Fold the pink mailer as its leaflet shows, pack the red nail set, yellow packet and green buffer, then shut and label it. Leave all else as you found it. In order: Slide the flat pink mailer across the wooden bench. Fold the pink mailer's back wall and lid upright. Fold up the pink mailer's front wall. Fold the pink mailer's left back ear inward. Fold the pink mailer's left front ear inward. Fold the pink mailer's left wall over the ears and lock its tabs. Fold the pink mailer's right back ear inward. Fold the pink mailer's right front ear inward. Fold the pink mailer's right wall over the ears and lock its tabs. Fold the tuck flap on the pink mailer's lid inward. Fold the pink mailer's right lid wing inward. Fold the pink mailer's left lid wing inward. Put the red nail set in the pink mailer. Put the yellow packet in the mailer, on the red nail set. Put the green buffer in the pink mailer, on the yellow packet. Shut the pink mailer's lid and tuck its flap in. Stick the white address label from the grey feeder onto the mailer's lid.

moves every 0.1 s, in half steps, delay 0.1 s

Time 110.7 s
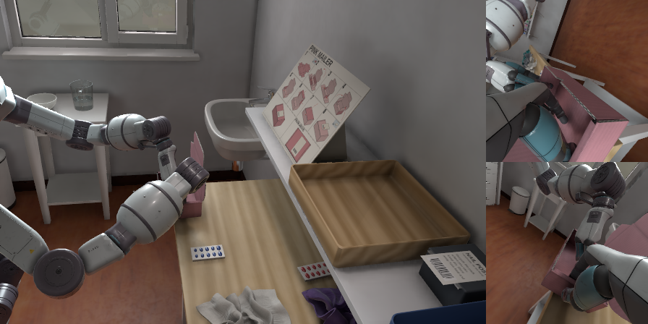C531 R463730546501600499473501596000t522559651i523583654m509556579e402706444 L462733587553583516489488599024t521472653i522408655m509446593e344722655

R500540497493500500500t502508497i502484496 L503528508
R502542496493500500500t501512495i502486496
R502546496493500500500i502486497
R501546494t500512495i502487497 L504530505
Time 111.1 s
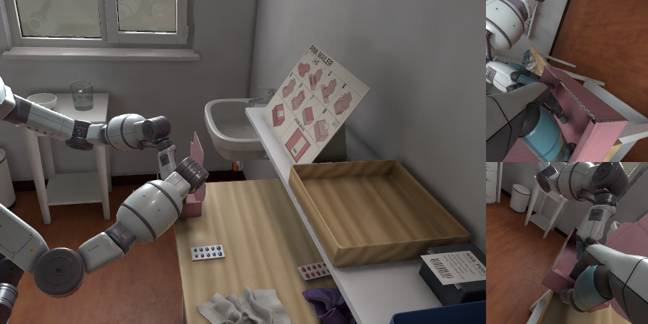C531 R463730546502600498474503596000t523558651i523582653m509556577e402706444 L462733587553583516489488599025t521472653i522408655m509446593e344723655

Li503506500
R502544493
Rt501511496
hold
Li503505499
R502542493 L505528506
R502532493498500504500 L505520506509500508500
R502520493501500504500 L505512504512500509500i503506500
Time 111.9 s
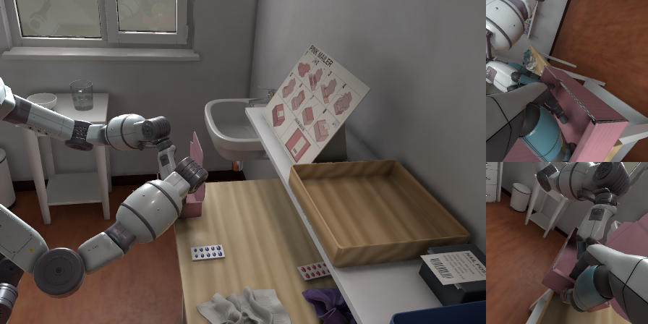C531 R463731546502600497473503596000t523557651i523582654m509556577e402707444 L462733587553583517488488599024t521472653i522408654m509446593e345722655

R502508493504500505500 L507504502512498509500
R506500491 L512498499
R523498480500504503500 L526500488
R537498470501506502500 L542504473504502502500
